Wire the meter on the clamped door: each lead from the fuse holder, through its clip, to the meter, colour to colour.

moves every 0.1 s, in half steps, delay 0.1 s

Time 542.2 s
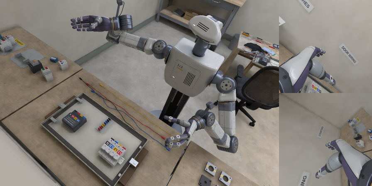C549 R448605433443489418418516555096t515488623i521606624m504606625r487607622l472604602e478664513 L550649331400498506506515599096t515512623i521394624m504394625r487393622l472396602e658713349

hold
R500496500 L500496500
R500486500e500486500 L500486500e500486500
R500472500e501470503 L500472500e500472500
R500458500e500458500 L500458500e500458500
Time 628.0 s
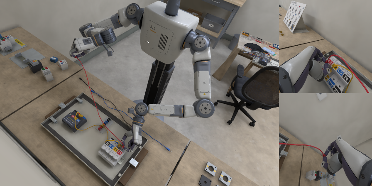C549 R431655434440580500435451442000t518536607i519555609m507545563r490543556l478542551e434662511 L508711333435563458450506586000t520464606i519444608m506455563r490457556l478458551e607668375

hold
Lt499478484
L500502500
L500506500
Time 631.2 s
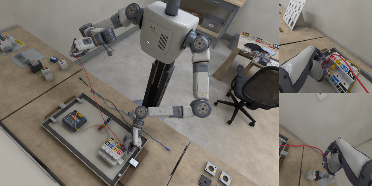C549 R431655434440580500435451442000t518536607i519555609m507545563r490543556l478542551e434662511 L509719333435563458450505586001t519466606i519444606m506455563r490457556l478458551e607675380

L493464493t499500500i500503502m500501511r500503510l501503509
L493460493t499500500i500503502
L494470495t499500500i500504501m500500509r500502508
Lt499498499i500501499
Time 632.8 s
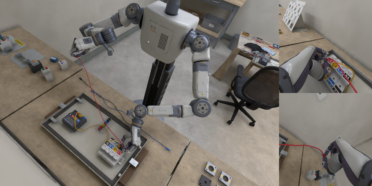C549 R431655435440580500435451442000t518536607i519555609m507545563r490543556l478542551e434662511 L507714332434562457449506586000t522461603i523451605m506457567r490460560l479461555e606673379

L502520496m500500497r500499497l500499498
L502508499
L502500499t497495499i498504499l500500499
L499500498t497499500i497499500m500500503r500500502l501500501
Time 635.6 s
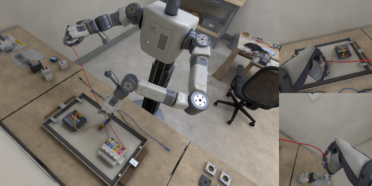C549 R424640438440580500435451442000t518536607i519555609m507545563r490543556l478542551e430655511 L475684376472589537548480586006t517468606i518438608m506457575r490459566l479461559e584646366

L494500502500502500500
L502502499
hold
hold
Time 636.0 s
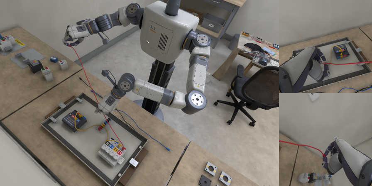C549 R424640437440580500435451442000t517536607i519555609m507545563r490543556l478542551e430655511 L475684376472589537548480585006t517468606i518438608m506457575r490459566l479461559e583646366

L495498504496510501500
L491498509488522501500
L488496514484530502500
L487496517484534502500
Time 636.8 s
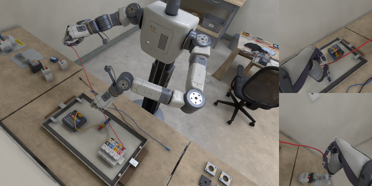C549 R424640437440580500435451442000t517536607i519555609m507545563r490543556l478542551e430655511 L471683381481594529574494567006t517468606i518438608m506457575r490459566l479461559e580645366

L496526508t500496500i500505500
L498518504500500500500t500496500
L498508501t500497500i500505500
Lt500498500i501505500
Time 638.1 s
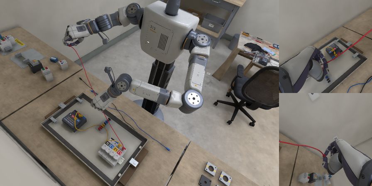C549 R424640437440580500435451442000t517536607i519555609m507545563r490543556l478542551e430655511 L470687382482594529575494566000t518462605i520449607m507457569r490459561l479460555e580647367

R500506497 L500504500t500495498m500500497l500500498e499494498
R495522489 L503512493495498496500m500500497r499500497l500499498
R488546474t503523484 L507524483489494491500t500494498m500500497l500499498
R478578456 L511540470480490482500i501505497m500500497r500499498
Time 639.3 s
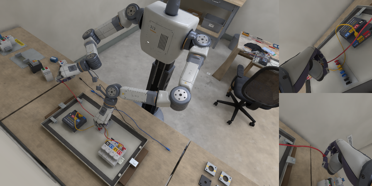C549 R411694411440580501435452442000t517536607i519555609m507545563r490543556l478542551e441673507 L478715362516598489558500582000t518461606i519449608m507455563r490457556l478458551e567649372

R478610501e519526513 L504544495495498496500
R481604511e517522517 L502540499499500498500
R484592512 L500536500
R485574511 L500534500
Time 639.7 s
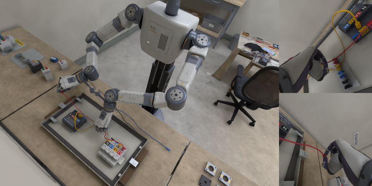C549 R407713413440580500435451442000t517536607i519555609m507545563r490543556l478542551e444677510 L479723361517598488558500582000t518461606i519449608m507455563r490457556l478458551e565653374

R489552508 L500532500
R492536506 L500530500
R494528505 L501528502
R494518505 L501520502
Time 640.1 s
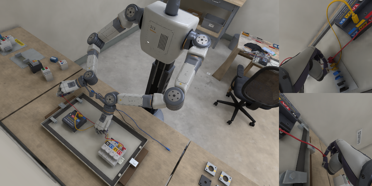C549 R406720414440580500435451442000t517536607i519555609m507545563r490543556l478542551e446679511 L479728361517598488558500582000t518461606i519449608m507455563r490457556l478458551e565656376

R497510502 L500512500
R498504501
R498502501t504523484
hold
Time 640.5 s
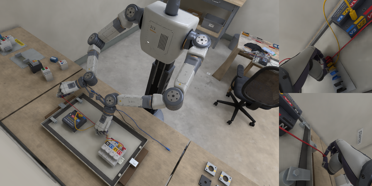C549 R405722414440580500435451442000t517536607i519555609m507545563r490543556l478542551e447680511 L479730361517598488558500582000t518461606i519449608m507455563r490457556l478458551e564657377

hold
R505500496
R510500493
R510500493 Lt500497498i501502498m500500502r500501502l500501501
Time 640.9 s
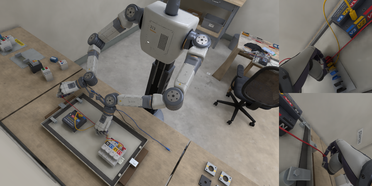C549 R406722413440580500435451442000t517536607i519555609m507545563r490543556l478542551e447680510 L479729361517598488558500582000t518461606i519449608m507455563r490457556l478458551e564657377

R506500495 Lt499502500i499495500m500501504r500501503l500501503
Lt499506500i498490500m500501509r500502508l501503506
Lt499506500i498490500m500500507r500501505l501502507
Lt500505501m500500507
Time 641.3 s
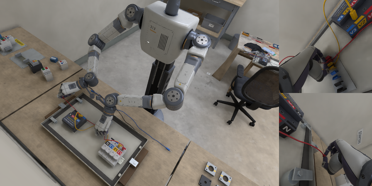C549 R407722413440580500435451442000t517536607i519555609m507545563r490543556l478542551e447680510 L479729361517598488558500582003t517466606i518440608m507456571r490459562l479461557e564657377

L500498500t500502501i500498500m500501503r500500502
R503498498 L500490500m500500502
R505496496 L500478500r500500502e499482491
R511492492 L500458500
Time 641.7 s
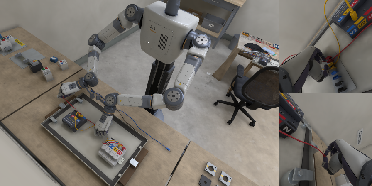C549 R407721413440580500435451442000t517536607i519555609m507545563r490543556l478542551e447681510 L479728362517598488558500582006t517468607i518438608m507456574r490459564l479461559e565655376

R515488489 L502440499r500501501
R522482489493502497500 L518434504499500498500r500501501
R525474490486506491500e502500496 L539438509498500497500
R536462491469512481500e505504504 L574448521495500494500
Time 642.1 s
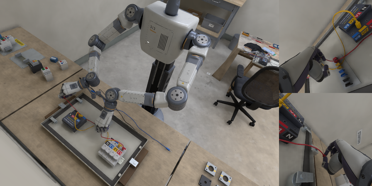C549 R412717410444582496431451447000t517536607i519555609m507545563r490543556l478542551e448681509 L484714363518597487558501582006t517468607i518438608m507456574r490460566l479461559e568650372

R543450494455518471500e510510510 L601454528493500490500
R548446498443522462500e518520519 L625464533492500486500
R548444498438524458500e524524517 L629464532492500486500
R547452490439524460500e531528509 L628476524492500486500
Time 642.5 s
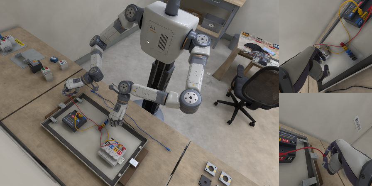C549 R421708409460588473415454473000t517536607i519555609m507545563r490543556l478542551e451684511 L505707368524595482558501581006t517468607i518438608m507456574r490460566l479461559e583645365

R548462480439524460500e538532498 L625486513492500486500
R544482461444522464500e546536479 L618506489492498486500
R541498441447522467500e554540461 L613522468492498486500
R539512428451520469500 L608534454492500486500
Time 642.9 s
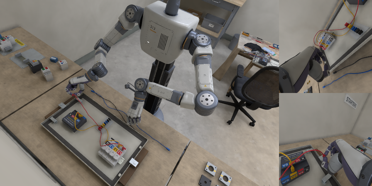C549 R431703399477578441403475505000t517536607i519555609m507545563r490543556l478542551e460691508 L531708366533591476558501582006t517468607i518438608m507456574r490460566l479461559e601643363

R537518424453518470500 L605540451492500486500e584490504
R531524433461514476500 L604540450491500487500e580488509
R522530445470510482500 L603538451491500487500e578490513
R510534463483506490500 L603538451491500487500e578490515
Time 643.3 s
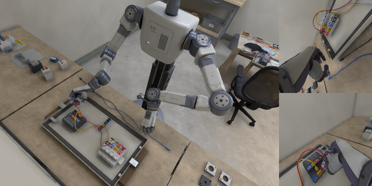C549 R437707386482565427402492518000t517536607i519555609m507545563r490543556l478542551e470696498 L550715357540587471558500582006t517468607i518438608m507456574r490460566l479461559e618641365

R504536478492504496500 L603538451491500487500
R499528488 L600536450491500487500
R500520493 L593534455491500487500
R499510496t505523484 L573528467493500490500
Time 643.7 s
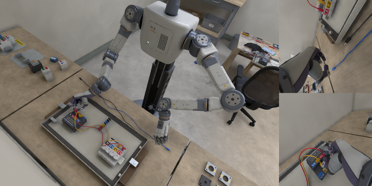C549 R437713383482563425402495520000t517536607i519555609m507545563r490543556l478542551e473697496 L572722346549580465558500581006t517468607i518438608m507456574r490460566l479461559e632639369

L548518478495500494500
L523508488
R498500501
hold
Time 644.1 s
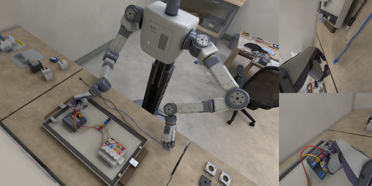C549 R437713383482563425402495519000t518536607i519555609m507545563r490543556l478542551e473697496 L576724344550579464558500581006t517468607i518438608m507456574r490460566l479461559e636639370

hold
hold
R500506500
R502512499
R502516499
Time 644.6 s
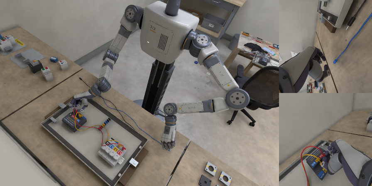C549 R437715383482563425402495520000t518536607i519555609m507545563r490543556l478542551e474698496 L576724344550579464558500581006t517468607i518438608m507456574r490460566l479461559e636639370

R502514499
R501514502
R501512502
R500510500
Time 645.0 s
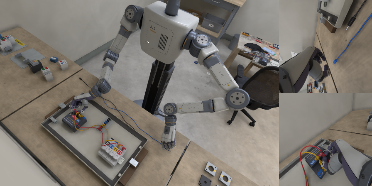C549 R437717383481563425402495520000t518536607i519555609m507545563r490543556l478542551e474698496 L576724344550579464558500581006t517468607i518438608m507456574r490460566l479461559e635639370

hold
hold
hold
R502508499
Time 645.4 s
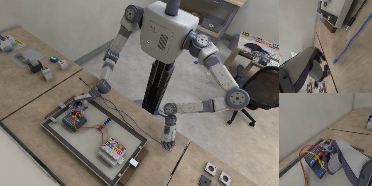C549 R437717383482563425402495520000t518536607i519555609m507545563r490543556l478542551e474698496 L576724344550579464558500581006t517468607i518438608m507456574r490460566l479461559e635639370

R502512499
R502514499
R500516500
hold
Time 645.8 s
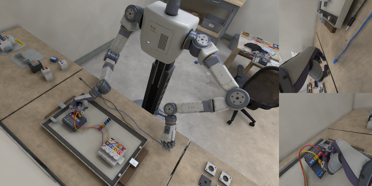C549 R437719383481563424402494520000t519536607i519555608m507545563r490543556l478542551e475698496 L576724344550579464558500581006t517468607i518438608m507456574r490460566l479461559e635639370

hold
hold
hold
hold
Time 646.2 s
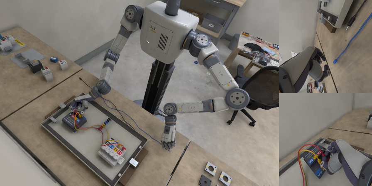C549 R437719383482563425402495520000t521536607i519555608m507545563r490543556l478542551e475698497 L576724344550579464558500581006t517468607i518438608m507456574r490460566l479461559e635639370

R502510496
R502514496
R502516496
R502520496e497498500
hold
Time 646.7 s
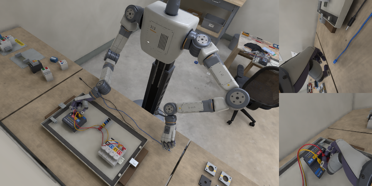C549 R437720383481562424402495520000t521536607i519555608m507545563r490543556l478542551e475698497 L576724344550579464558500581006t517468607i518438608m507456574r490460566l479461559e635639370

hold
hold
R500508497
R500500500t500519489i504482487
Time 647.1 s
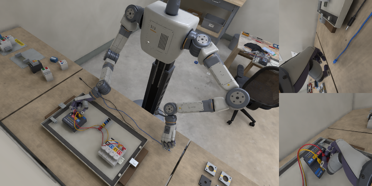C549 R437720383481562424402495520000t521536607i519555608m507545563r490543556l478542551e474698497 L576724344550579464558500581006t517468607i518438608m507456574r490460566l479461559e635639370

R500498500t500507496i501493496
Rt500499500i500501500
Rt500497500i500503500
Rt501494501i500505500
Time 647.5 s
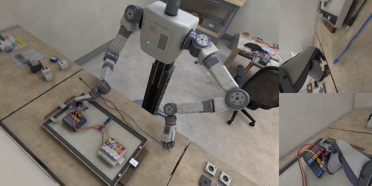C549 R437720383482563425402495519003t521534607i519557608m507545562r490543556l478542551e474698497 L576724344550579464558500581006t517468607i518438608m507456574r490460566l479461559e636639370

Rt501495500
Rt499499500i499504500m500499503r500499502l500499501
Rt497501499m500499506r500496504l501497503
R501498502r500499505l500499504
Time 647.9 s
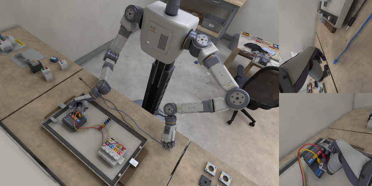C549 R437720383482563425402495519007t520531607i518561608m507544566r490542558l478541552e474698497 L576724344550579464558500581006t517468607i518438608m507456574r490460566l479461559e635639370

R501498509t498501500m500500506r500499503l500499503
R504496519t499501500m500500506r500501504l500499506
R509492540504496502500m500500502r500500504
R517484557511492505500m500500502l501500504
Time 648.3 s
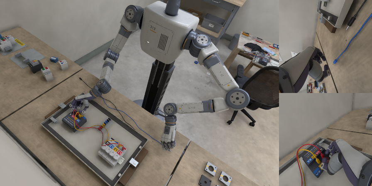C549 R438719387482564425402494519006t518532607i518562608m507544572r490541563l478539558e474698501 L576724344550579464558500581006t517468607i518438608m507456574r490460566l479461559e635639370

R527472579524482512500m500500502r500500502e468490572
R536456590536474519500e450478581
R541446601549464527500r500499501e435464581
R544444602555460529500r500499501e433456571
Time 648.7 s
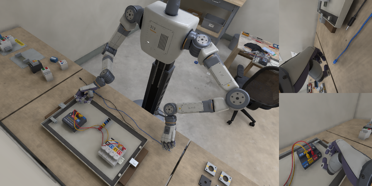C549 R445710407485579441403478496006t518532607i518562608m507544574r490541565l479539560e466695516 L576724344550579464558500581006t517468607i518438608m507456574r490460566l479461559e635639370

R537454596562456532500
R530476582561456530500
R514504564561456530500
R502526550562456532500
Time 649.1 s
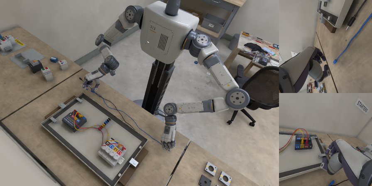C549 R450707422481593468413469462005t518532607i518562608m507544574r490540566l479539560e454685525 L576724344550579464558500581006t517468607i518438608m507456574r490460566l479461559e635639370

R495538541561456533500
R495542538559456531500e463462507
R496546540559456531500e468466503
R495544541558458530500e474472499
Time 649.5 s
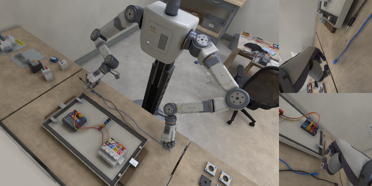C549 R449715432464593499437475426005t518532607i518562608m507544574r490540566l479539560e447678527 L576724344550579464558500581006t517468607i518438608m507456574r490460566l479461559e635639370

R496544540557460528500e482480498
R496542535551462527500e485484496
R497534527541470522500
R498522518528480515500
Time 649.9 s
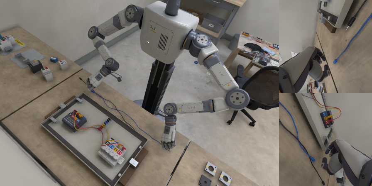C549 R447723440446582519461495408005t518532607i518562608m507544574r490540566l479539560e444675526 L576724344550579464558500581006t517468607i518438608m507456574r490460566l479461559e635639370

R500510510 L500500500
R501504504506498501500
hold
R500500500500500500500
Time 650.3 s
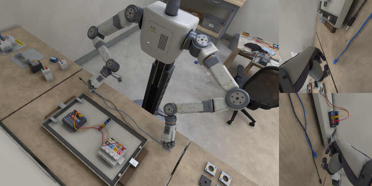C549 R447724441443579522465500406005t518532607i518562608m507544574r490540566l479539560e444675526 L576724344550579464558500581006t517468607i518438608m507456574r490460566l479461559e636639370

hold
R500500500
R493508510500510500500
R478524528500530500500
R468538545498540501500
R465546550498534501500
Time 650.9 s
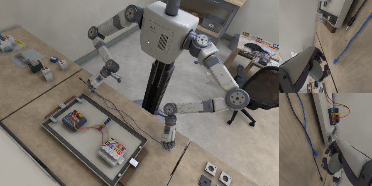C549 R445727445446579529454500411005t518532607i518562608m507544574r490540566l479539560e446677527 L576724344550579464558500581006t517468607i518438608m507456574r490460566l479461559e635639370

R472544543500522500500
R485534523
R499520508
R506508505
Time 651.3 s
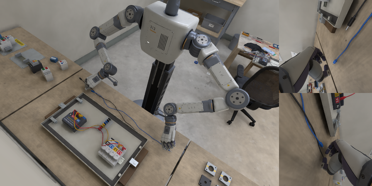C549 R440735452450579535442500418005t518532607i518562608m507544574r490540566l479539560e447677530 L576724344550579464558500581006t517468607i518438608m507456574r490460566l479461559e635639370

R512502513
R519500526
R524500537
R528500542e500488524
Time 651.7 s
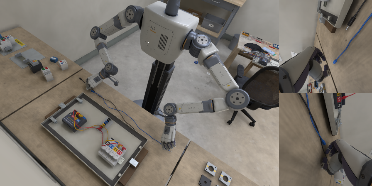C549 R443735456450579535443500418005t518532607i518562608m507544574r490540566l479539560e448677533 L576724344550579464558500581006t517468607i518438608m507456574r490460566l479461559e636639370

R528500539
R523500532
R516500523
R507494510
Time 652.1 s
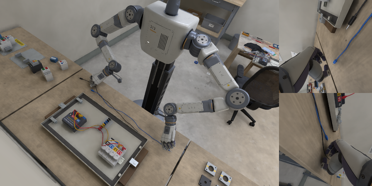C549 R448735463450579535443500418006t518532607i518562608m507544574r490540566l479539560e448675537 L576724344550579464558500581006t517468607i518438608m507456574r490460566l479461559e635639370

R499482498
R490460490
R490450465500494500500
R494450430500484500500
